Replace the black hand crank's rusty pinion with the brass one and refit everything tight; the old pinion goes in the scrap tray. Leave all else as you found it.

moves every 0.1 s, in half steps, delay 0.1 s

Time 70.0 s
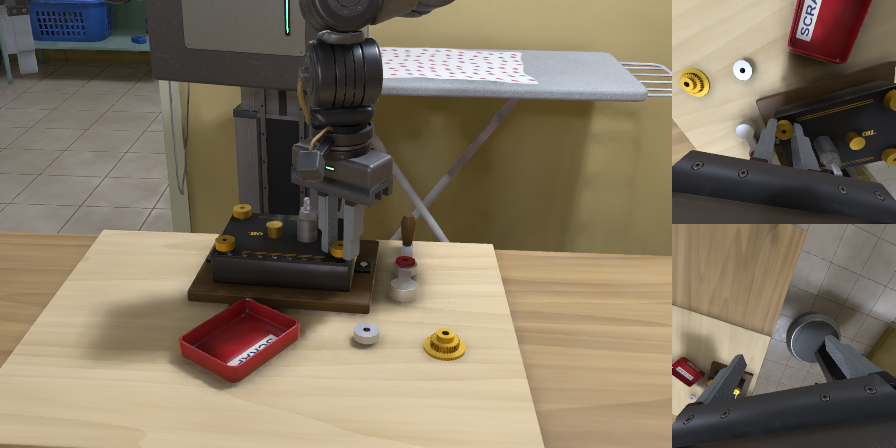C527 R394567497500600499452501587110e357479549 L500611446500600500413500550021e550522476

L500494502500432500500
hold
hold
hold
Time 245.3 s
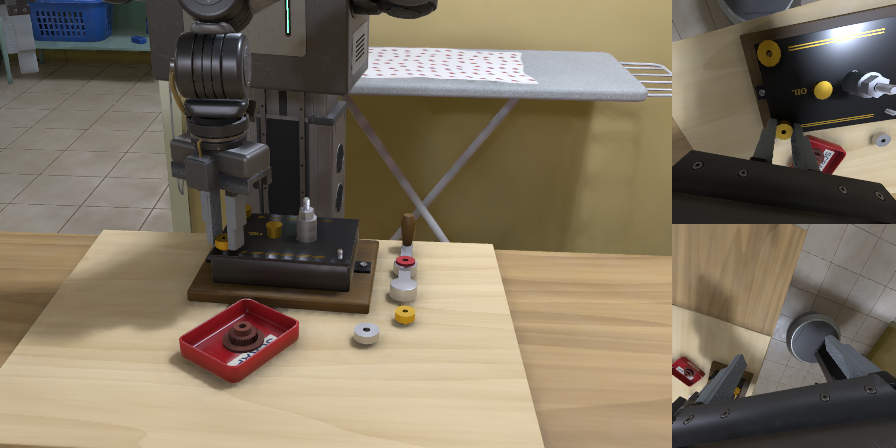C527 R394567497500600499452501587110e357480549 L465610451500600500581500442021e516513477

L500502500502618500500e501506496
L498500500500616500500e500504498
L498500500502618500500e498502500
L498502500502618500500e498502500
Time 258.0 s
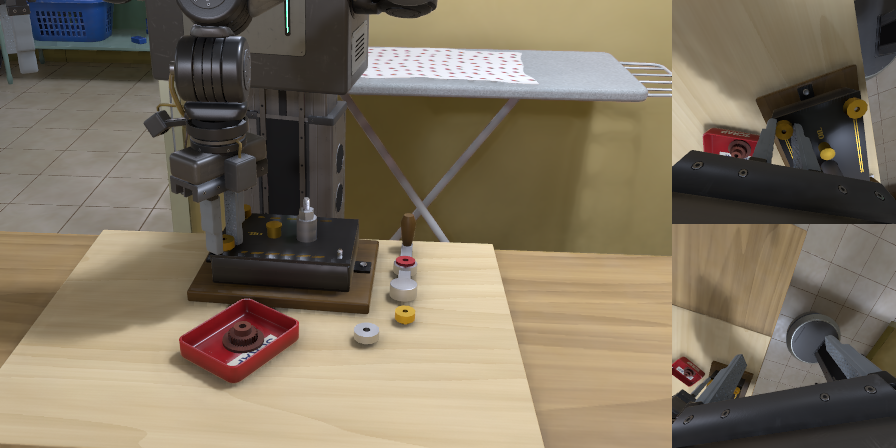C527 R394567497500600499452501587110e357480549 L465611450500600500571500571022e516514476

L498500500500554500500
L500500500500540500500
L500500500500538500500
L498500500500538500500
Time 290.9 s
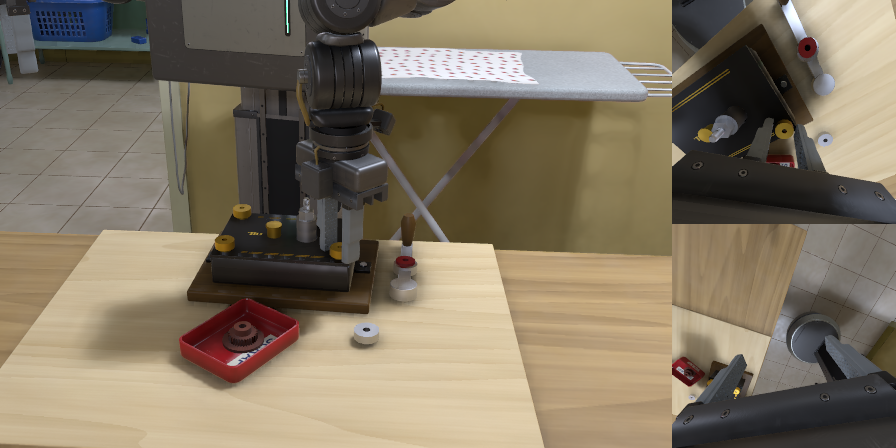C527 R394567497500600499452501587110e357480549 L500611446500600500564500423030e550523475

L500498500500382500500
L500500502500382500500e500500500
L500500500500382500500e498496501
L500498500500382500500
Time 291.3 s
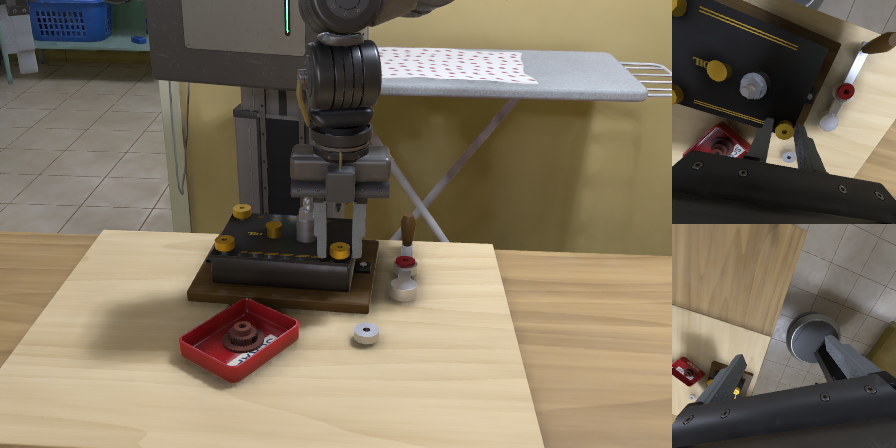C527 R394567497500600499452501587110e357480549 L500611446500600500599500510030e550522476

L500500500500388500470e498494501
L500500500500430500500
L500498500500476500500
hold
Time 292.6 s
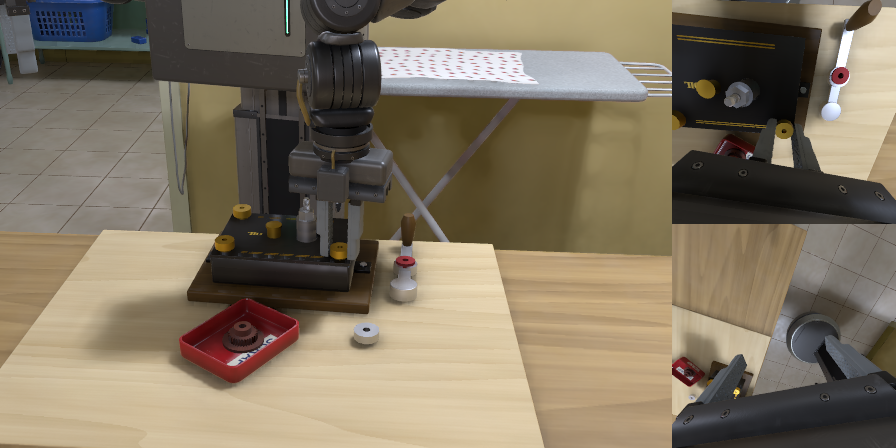C527 R394567497500600499452501587110e357480549 L500611446500600500593500464022e548517477

L500500502500618500500e500506498
L500500500500618500500
L500500500500618500500e498498500
L500500500500616500500e500504498
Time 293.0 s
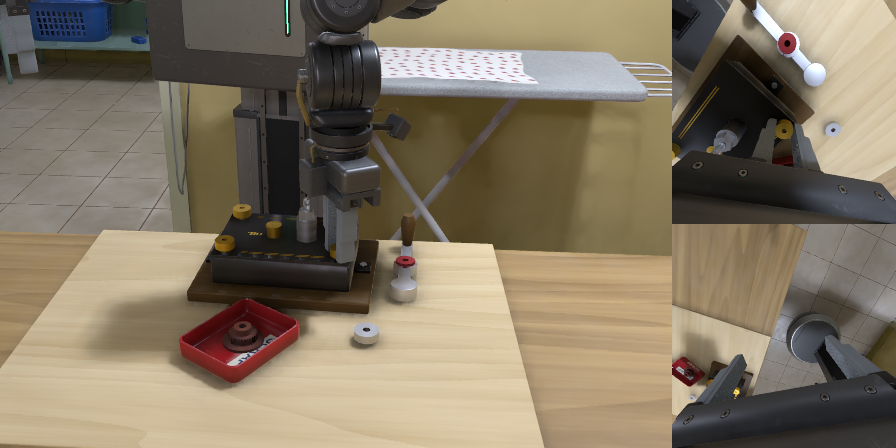C527 R394567497500600499452501587110e357480549 L500611446500600500532500405022e548517477

L500500500500616500500
L500500500500618500500e500500500
L500500500500614500500
L500500500500464500500e500500500
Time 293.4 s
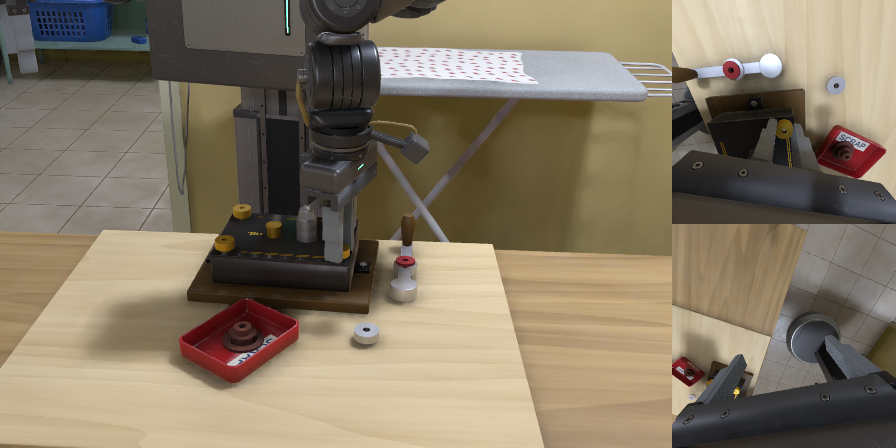C527 R394567497500600499452501587110e357480549 L500611446500600500449500414021e548517477

hold
hold
hold
hold
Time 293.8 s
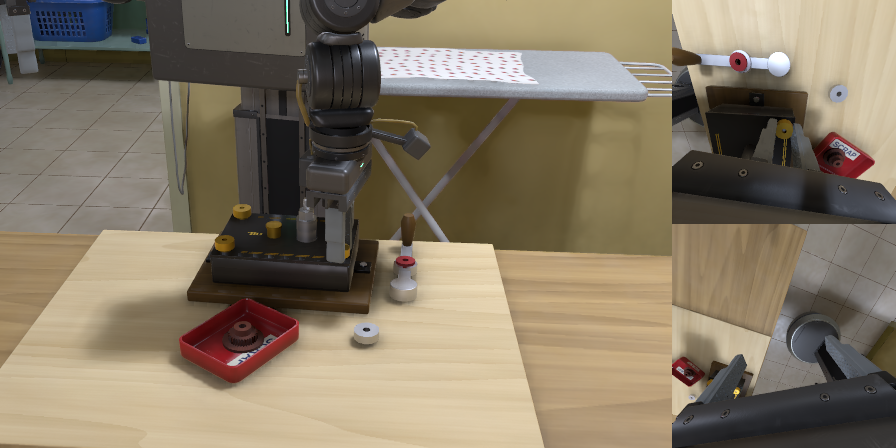C527 R394567497500600499452501587110e357480549 L500611446500600500472500404021e548517477

L500500500500522500500
L500500500500540500500
L500500500500532500500
hold
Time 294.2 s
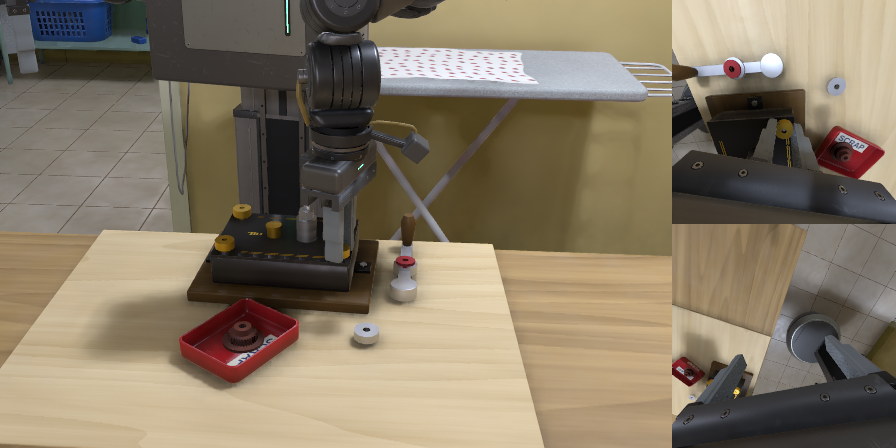C527 R394567497500600499452501587110e357480549 L500611446500600500457500410021e548517477

hold
L500500500500504500512
hold
hold
hold
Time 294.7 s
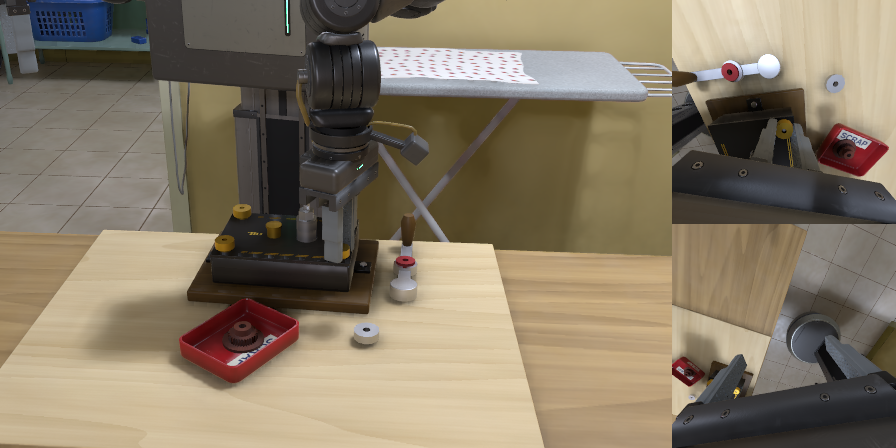C527 R394567497500600499452501587110e357480549 L500611446500600500454500411027e548516477

L500498500
L500488500
L500474500
L500456502
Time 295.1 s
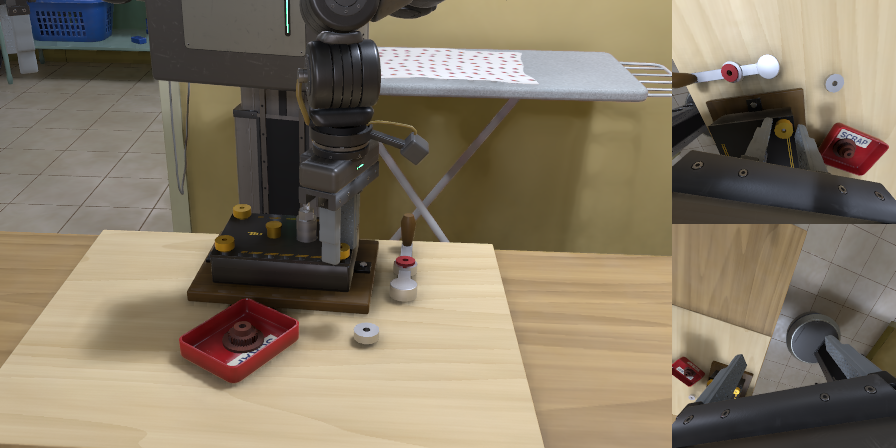C527 R394567497500600499452501587110e357480549 L500610446500600500454500411033e548516477

L501444502500498500500
L510450509500494500500
L519468515500488500506
L528488519502466500500
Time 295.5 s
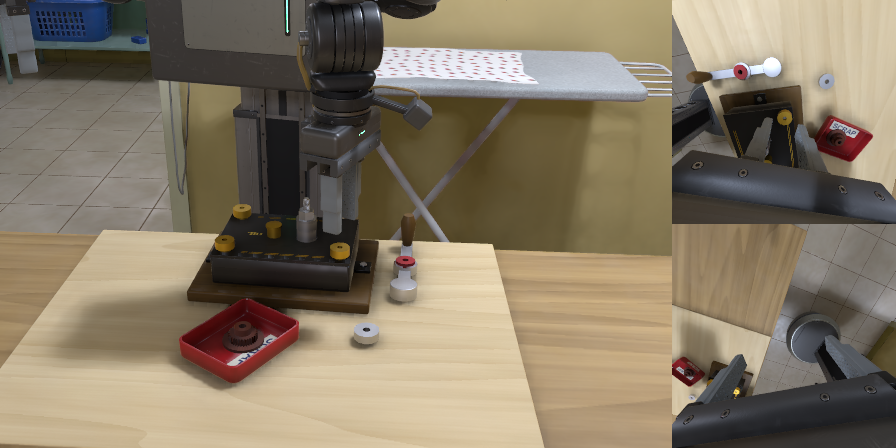C527 R394567497500600499452501587110e357480549 L501600447500600500455500411033e549510480

L536504523501442502500
L537516525501418502500
L535520525500404502500
L533520524499398504500
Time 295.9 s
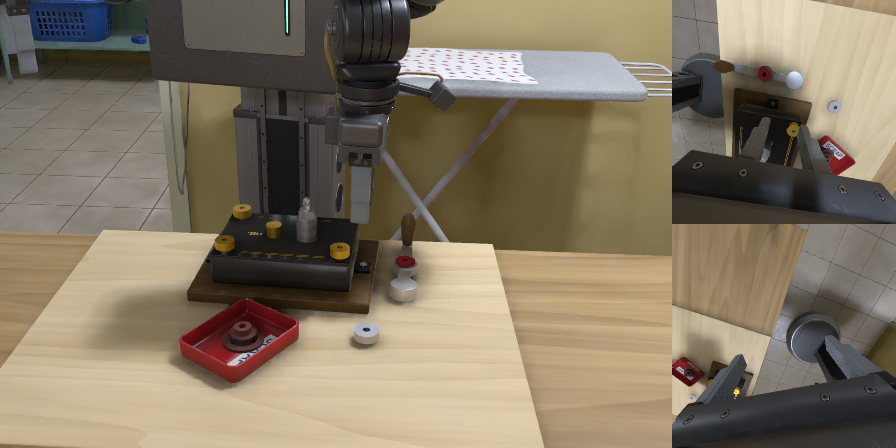C527 R394567497500600499452501587110e357480549 L508600452498600500494500400039e559512482

L532522522499396504500
L532526522500396502500
L532528522498396501500e535522510
L530530519498400501500e531520509
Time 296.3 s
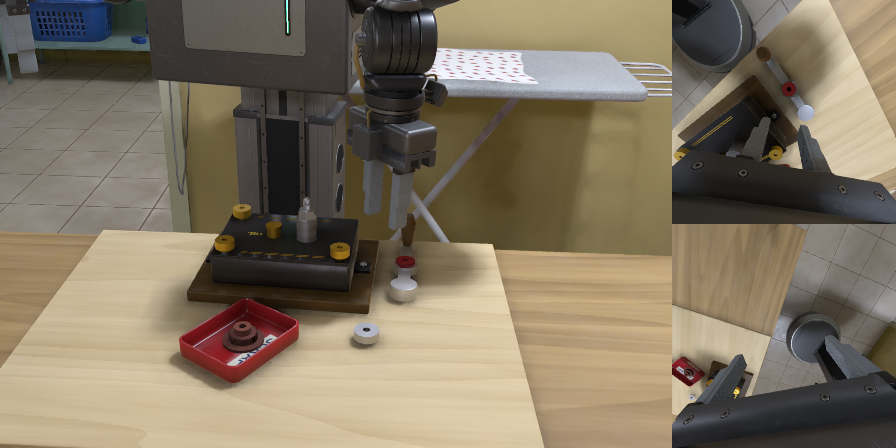C527 R394567497500600499452501587110e357480549 L515605457497600497565500424039e569519484

L526532519498408501500e523522505
L521538515498432501500e516524502
L516540510498456500500
L509536506500478500500
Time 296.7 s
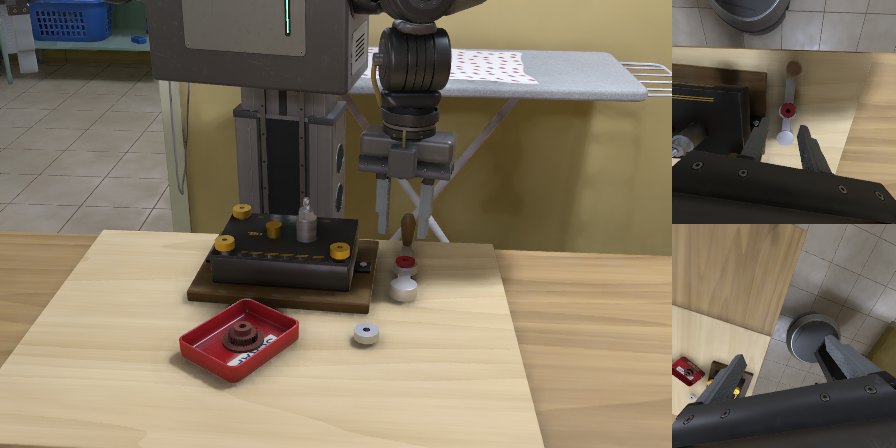C527 R394567497500600499452501587110e357480549 L521612460499600494598500479039e575523486

L501528502
L500516500
hold
hold
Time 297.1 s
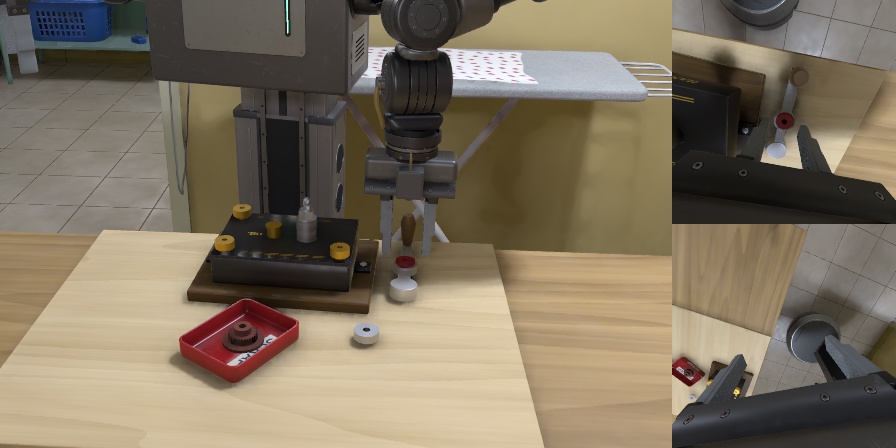C527 R394567497500600499452501587110e357480549 L522619461499600494599500488039e575527485

L500512500
L500524498
L500530498
L500528498
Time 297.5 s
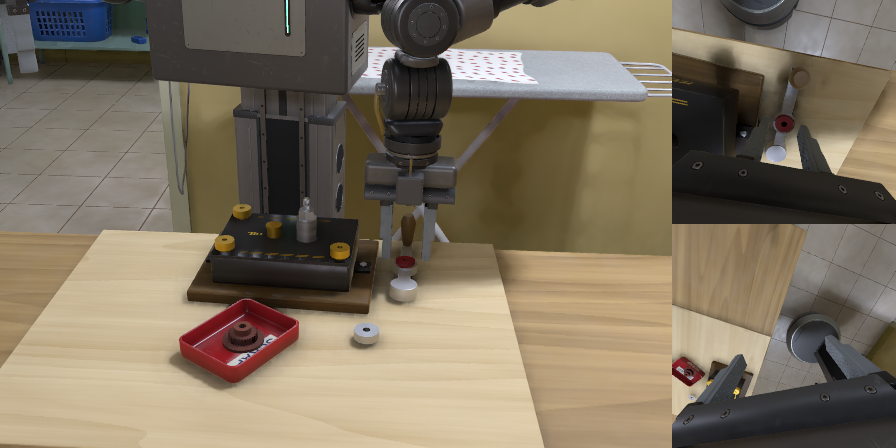C527 R394567497500600499452501587110e357480549 L522621461499600494599500488039e575529484

L500518500
hold
hold
L500500500500500500461
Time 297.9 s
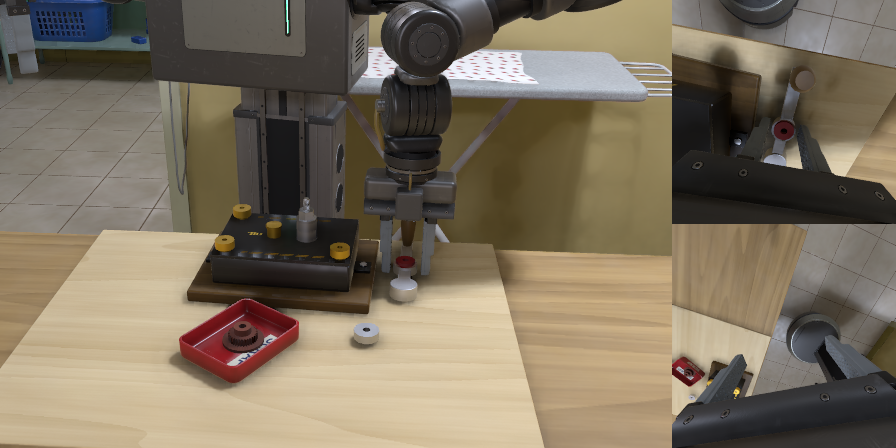C527 R394567497500600499452501587110e357480549 L522625461499600493599500488039e575531483

L500500500
hold
hold
hold
hold
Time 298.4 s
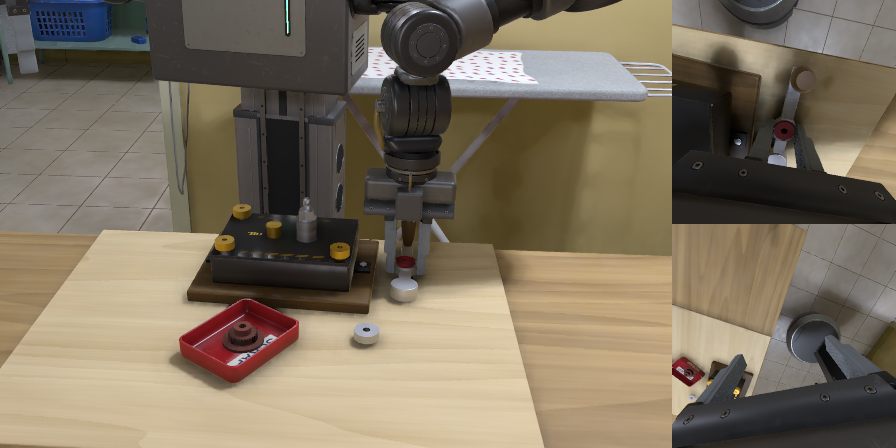C527 R394567497500600499452501587110e357480549 L522625461499600494599500488028e574531483

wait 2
L500488500
L500472502
L496446501
L490426500
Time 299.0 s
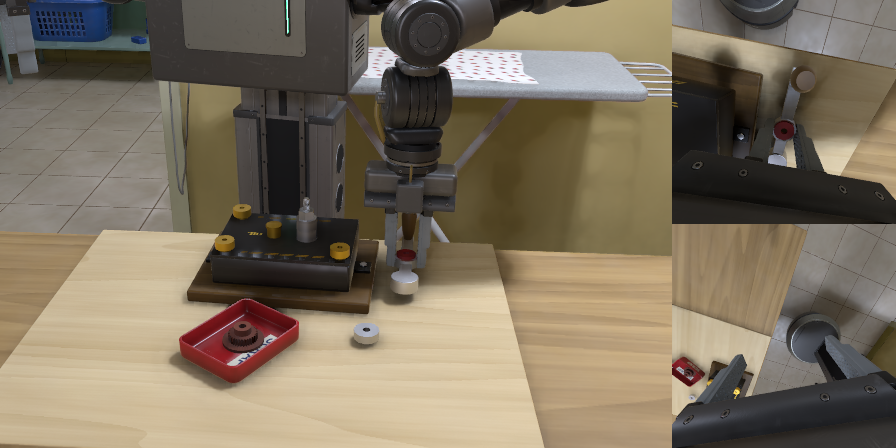C527 R394567497500600499452501587110e357480549 L522621461499600494599500488028e575530484

L472414498e478438507
L451412499502500499500e454418504
L435418497504500499500e435424497
L423426496506500499500e430442492
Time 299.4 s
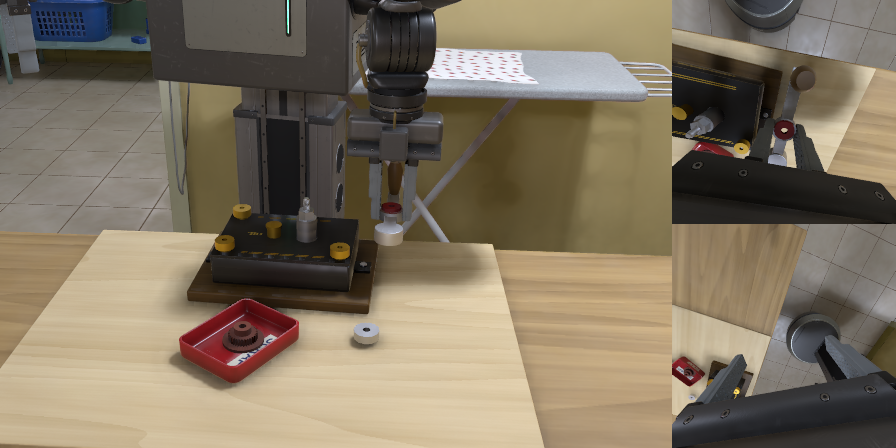C527 R394567497500600499452501587110e357480549 L516606460499600494599500488028e570517485

L415436495506500499500e420452490
L415448495506500499500e413448496
L423470496e421460496
L437492498502500500500e438484492
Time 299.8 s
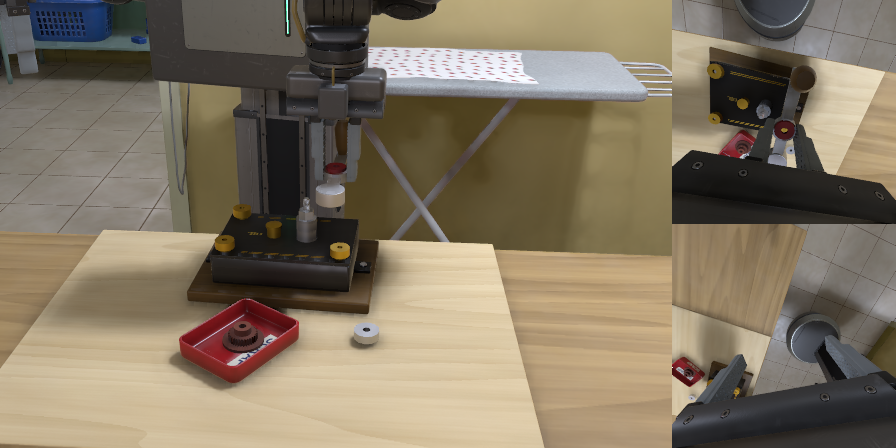C527 R394567497500600499452501587110e357480549 L497591459500600499599500488028e553505484

L461522499
L486544499
L498544500
L502532500
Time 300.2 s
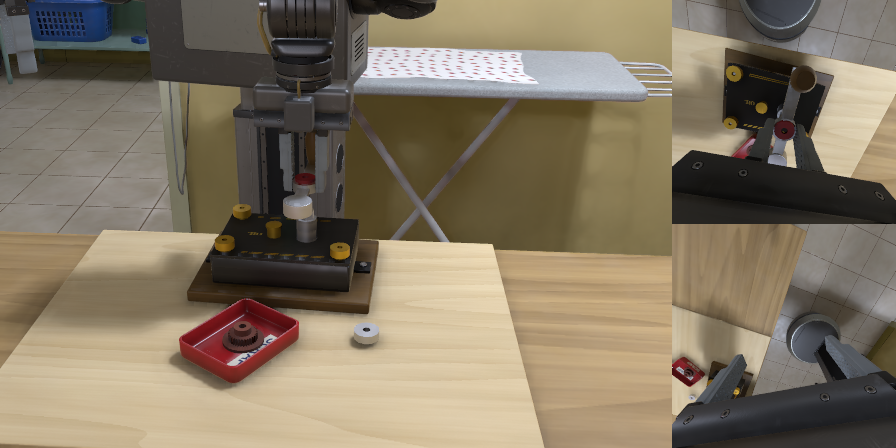C527 R394567497500600499452501587110e357480549 L490597459500600500599500488028e544506481

L502514500
L500502502
hold
hold
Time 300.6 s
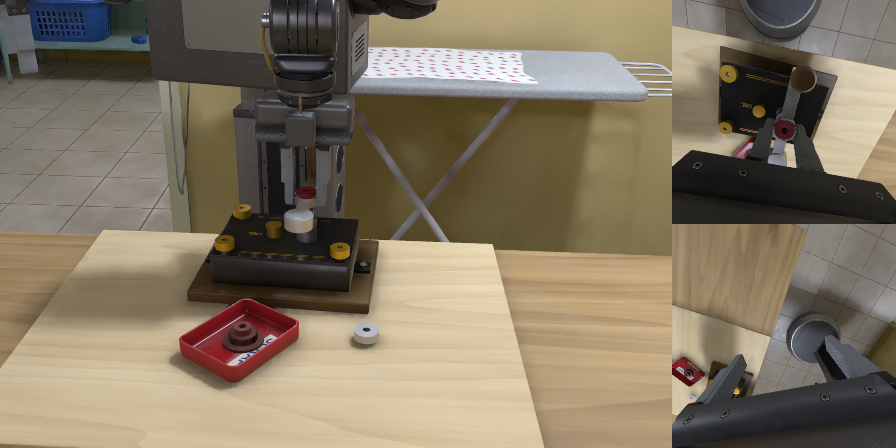C527 R394567497500600499452501587110e357480549 L490600459500600500599500488028e544509480

hold
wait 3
L500500498
L501502496
L501506496
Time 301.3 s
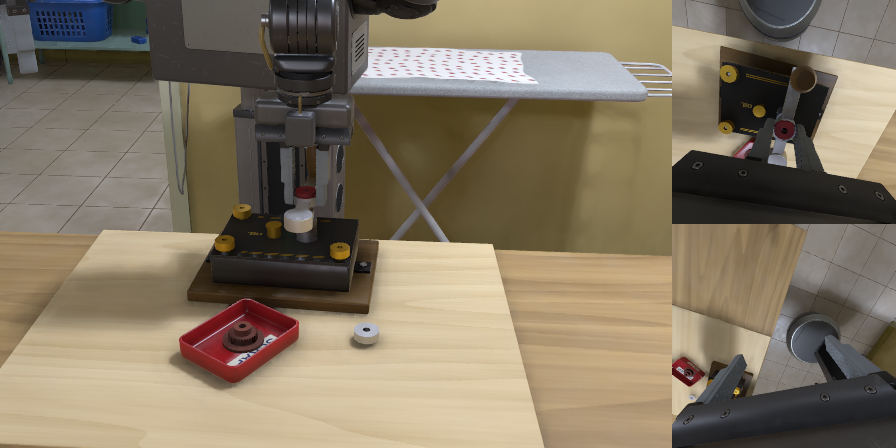C527 R394567497500600499452501587110e357480549 L490600458500600500599500488028e544509480

L500508498
L500506502
L501502506500498500500
L501500506
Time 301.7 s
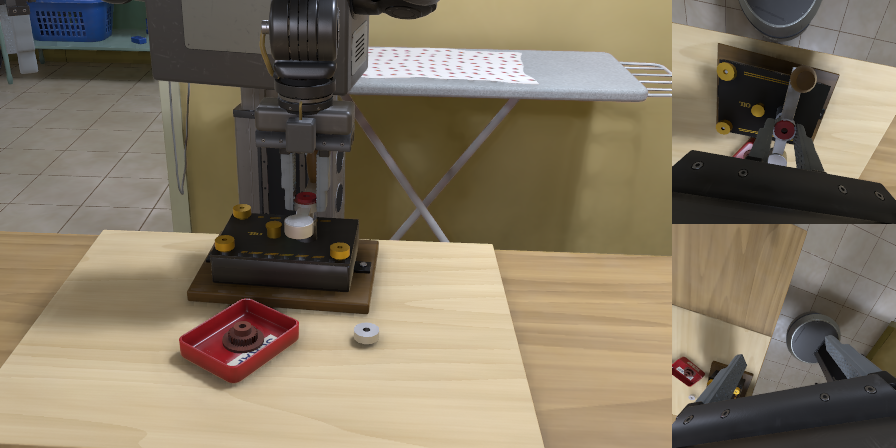C527 R394567497500600499452501587110e357480549 L490601458500600500599500488028e544510479

L500502502
L500504500
L500506500
L500508500
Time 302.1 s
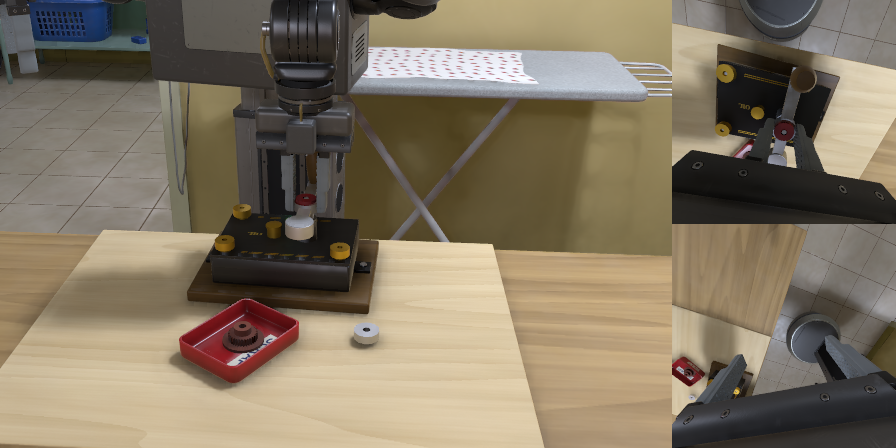C527 R394567497500600499452501587110e357480549 L490602459500600500599500489028e544510479

L500508500
L500508502
L500506500
L500504500
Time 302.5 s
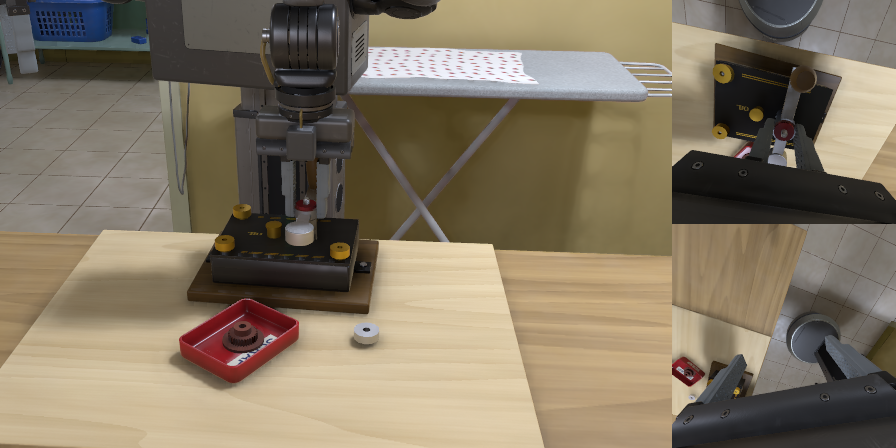C527 R394567497500600499452501587110e357480549 L490604459500600500599500489028e544512478

hold
hold
L500500500500500500511
hold
hold
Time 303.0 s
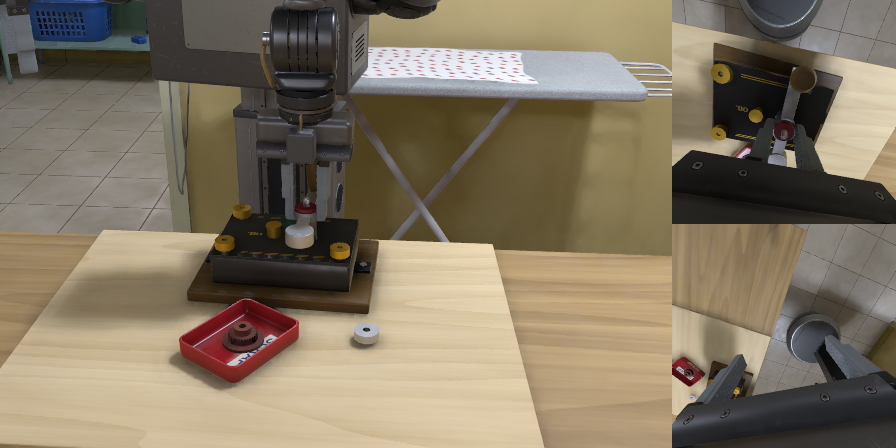C527 R394567497500600499452501587110e357480549 L490605459500600500599500489029e544512478

hold
L500498502
L500488502
L500472500
L500452500
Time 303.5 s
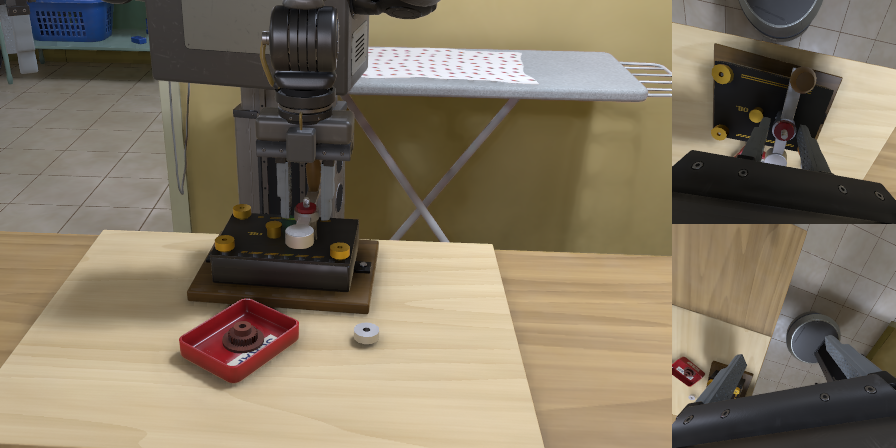C527 R394567497500600499452501587110e357480549 L490605459500600500599500489039e544512478

L502440499
L508450483500494500500
L518470467500484500500e502484509
L527492445500458500500e502500500
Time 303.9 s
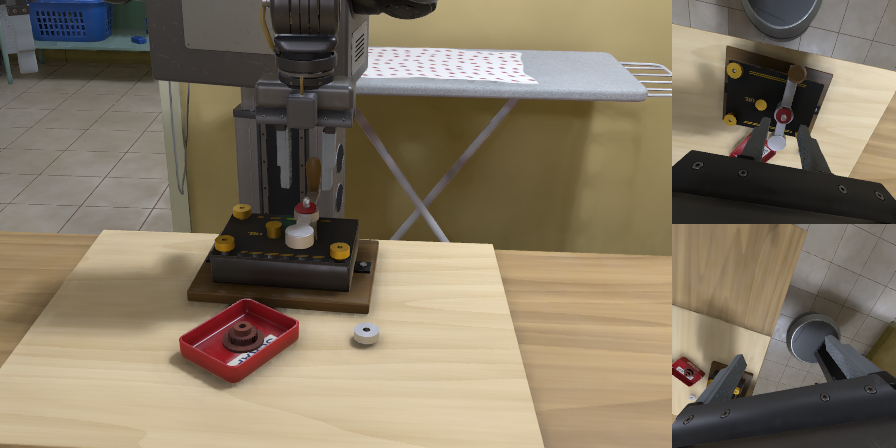C527 R394567497500600499452501587110e357480549 L490593457500600500600500491039e545506481

L535508430500432500500
L538522425500410498500
L538530427500396498500
L534538432500390500500
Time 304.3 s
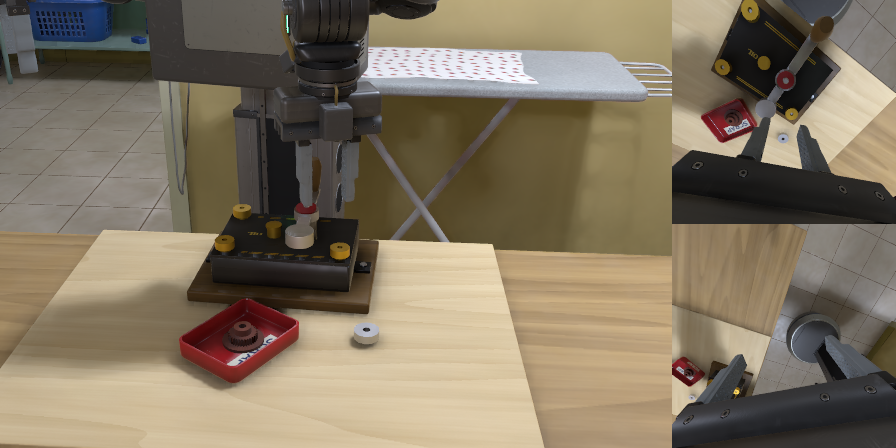C527 R394567497500600499452501587110e357480549 L497594444500600500593500536039e545509480

L533544436498392500500
L532554442498394500500e492550480
L526562449500402500500
L519568461500424500500
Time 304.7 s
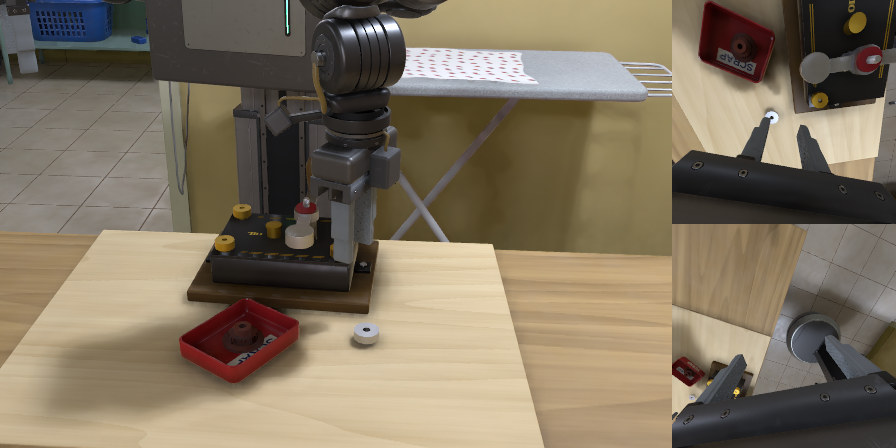C527 R394567497500600499452501587110e357480549 L505603430500600500538500592039e544520475

L512568476498450500500
L505556489498474500500
L501536496
L500516500
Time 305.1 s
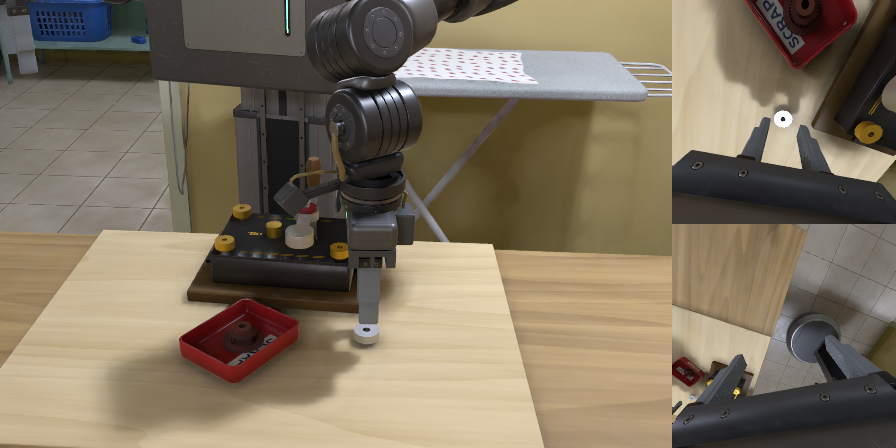C527 R394567497500600499452501587110e357480549 L508617424500600500497500600039e542531472

hold
hold
hold
hold
L500512500
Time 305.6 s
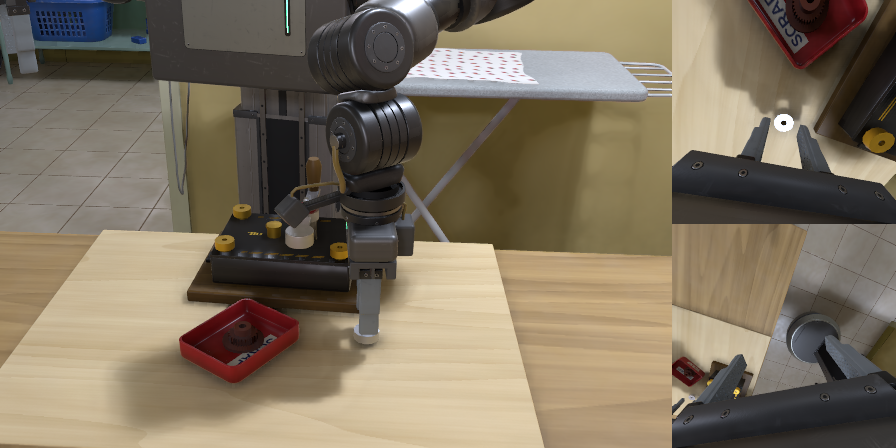C527 R394567497500600499452501587110e357480549 L508619424500600500497500600039e542533471

L500522502
L500528502
L498526500
L500516500
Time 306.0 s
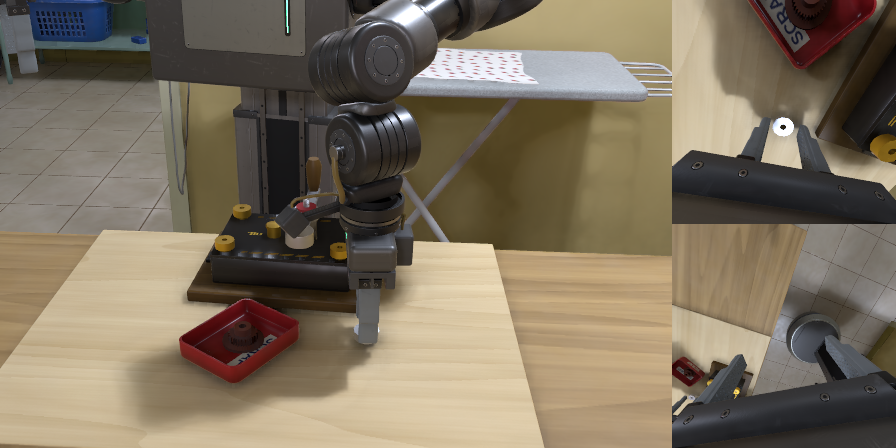C527 R394567497500600499452501587110e357480549 L508623424500600500497500600039e542535471

hold
hold
L500498500500500500462
L500500500
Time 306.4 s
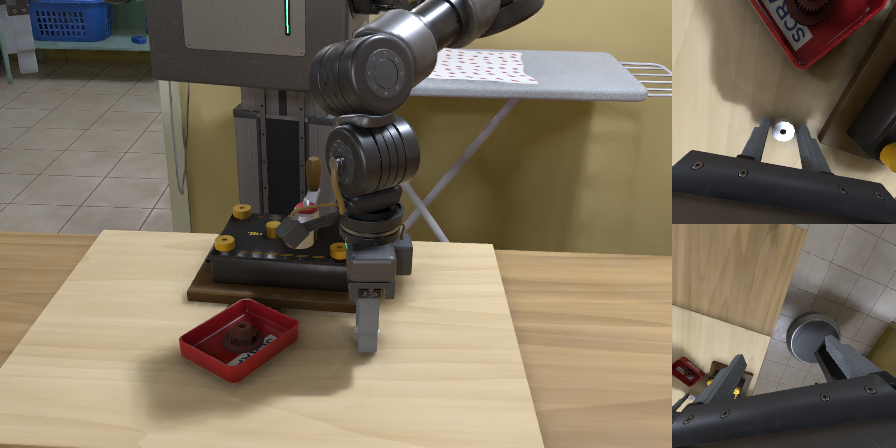C527 R394567497500600499452501587110e357480549 L508625424500600500497500600039e542536471

hold
hold
hold
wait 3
L500486500
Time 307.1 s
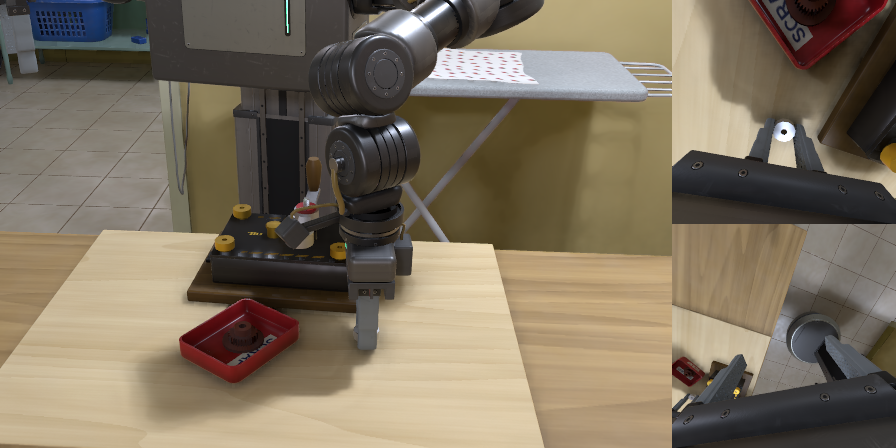C527 R394567497500600499452501587110e357480549 L508625424500600500497500600028e542536471

L500470502
L496444507500498500500
L490420516500492500500e503440513
L484408531500474500500e506422520
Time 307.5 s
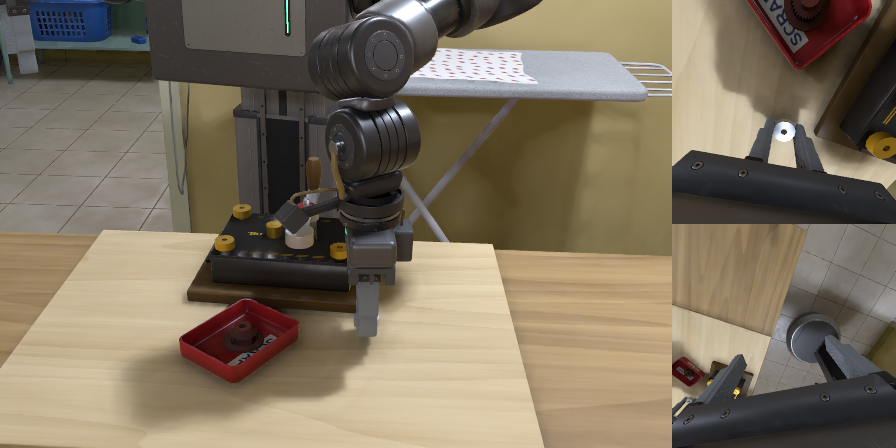C527 R394567497500600499452501587110e357480549 L507619424500600500497500600028e543533471

L477406546500454500500e505418524
L471416561500438498500e506422528
L464430574502428500500e506430528
L458448585502422500500e506444526
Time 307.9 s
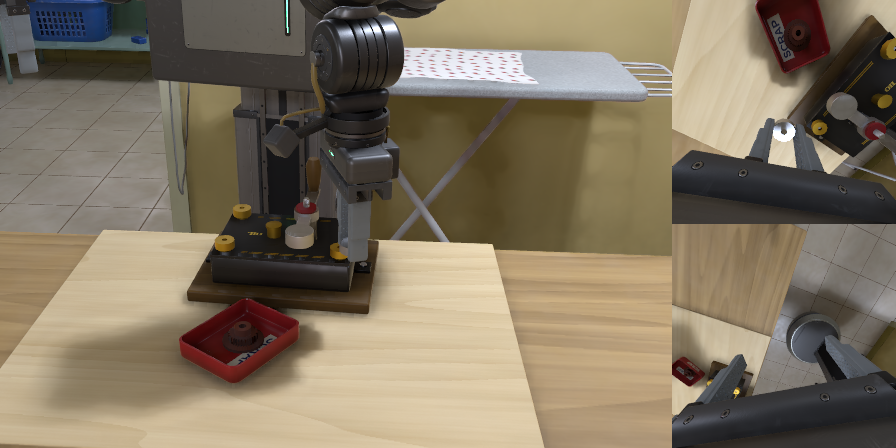C527 R394567497500600499452501587110e357480549 L503600433500600499467501594028e545516477

L454466590502420500500e503458521
L457490588502424500500e502480511
L461508577502430500500
L474520551502448500500
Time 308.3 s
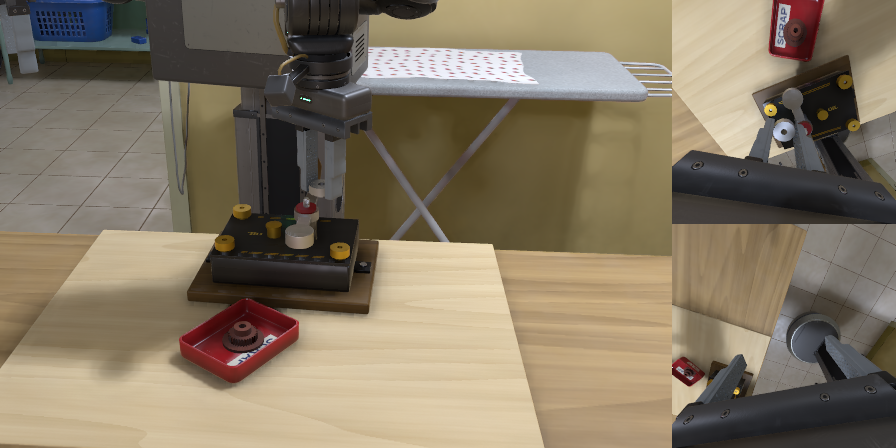C527 R394567497500600499452501587110e357480549 L495592449500600499425501566028e545506481

L486524524502468500500
L494518509501484502500
hold
hold
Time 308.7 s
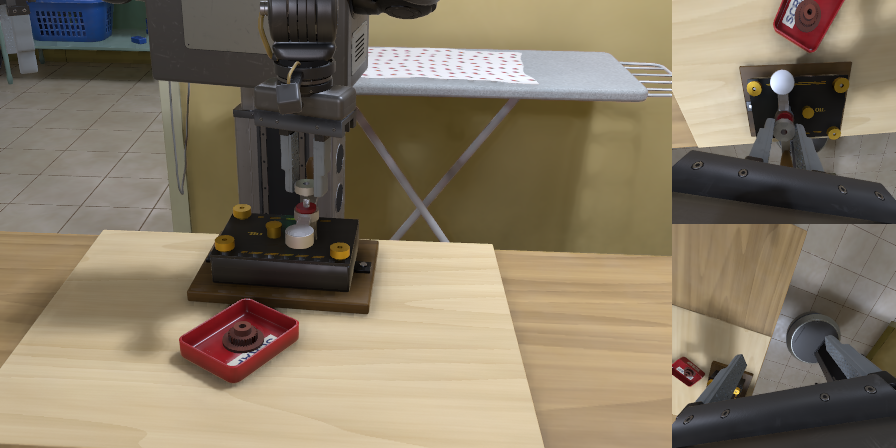C527 R394567497500600499452501587110e357480549 L490597459500600500407500537027e545510479

L500500500500500500500
L500500500
hold
hold
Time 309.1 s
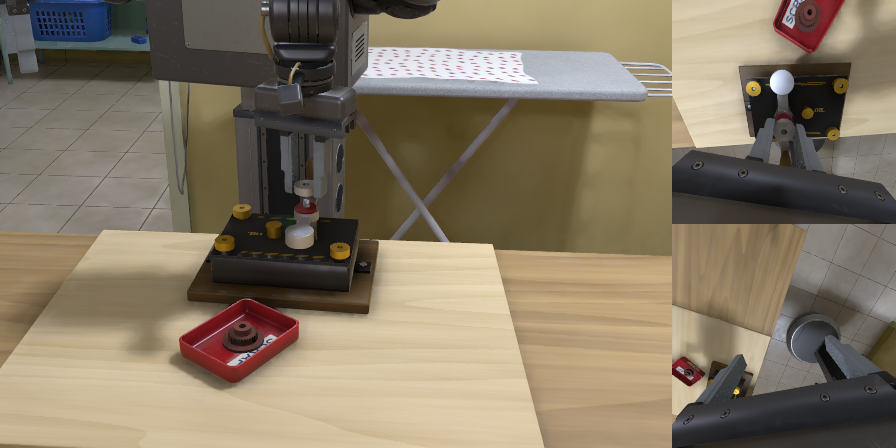C527 R394567497500600499452501587110e357480549 L490597459500600500407500537027e545510479

hold
hold
L500502500
L500504500
L502506500
